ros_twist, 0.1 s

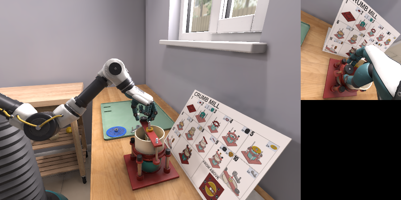R 568 -491 188, -1 0 -100, 76 -64 -1, 32, tips 15 24 124, 24 70 126, 6 70 126, -10 40 60, -22 40 55. Base. Camera 229 -965 490, 58 73 -36, 79 -62 1

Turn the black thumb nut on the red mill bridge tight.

twist: {linear: {x: 0.000, y: 0.000, z: 0.000}, angular: {x: -0.01, y: -0.01, z: 2.05}}
gripper: {position: 0.031}
thumb: {thumb_x: 0.000, thumb_y: 0.000, thumb_z: 0.000}
index: {index_x: 0.000, index_y: 0.000, index_z: 0.000}
middle: {middle_x: 0.000, middle_y: 0.000, middle_z: 0.000}
ring: {ring_x: 0.000, ring_y: 0.000, ring_z: 0.000}
little: {little_x: 0.000, little_y: 0.000, little_z: 0.000}
cmd_vel: {linear: {x: 0.000, y: 0.000}, angular: {z: 0.00}}
